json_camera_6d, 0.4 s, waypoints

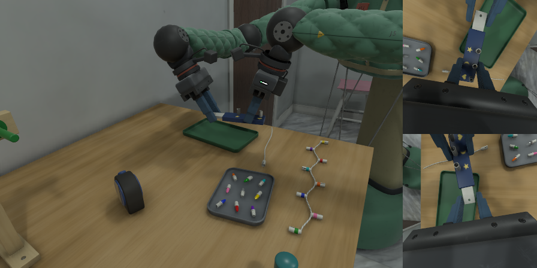R 34 -51 670, 52 83 23, -36 45 -82, 28. L 124 -48 633, -26 79 55, 36 -45 82, 31. Camera 1132, -6 -89 -46
{"right": {"position": [0.034, -0.051, 0.670], "rotation": [0.777, -0.338, -0.531, -0.360, 0.452, -0.816], "gripper": 0.028}, "left": {"position": [0.124, -0.048, 0.633], "rotation": [-0.895, -0.414, 0.168, 0.361, -0.448, 0.818], "gripper": 0.031}}

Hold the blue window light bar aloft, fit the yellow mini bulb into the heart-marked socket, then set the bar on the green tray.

{"right": {"position": [0.051, -0.041, 0.670], "rotation": [0.777, -0.339, -0.531, -0.360, 0.453, -0.816], "gripper": 0.028}, "left": {"position": [0.123, -0.048, 0.633], "rotation": [-0.895, -0.414, 0.168, 0.361, -0.449, 0.818], "gripper": 0.021}}
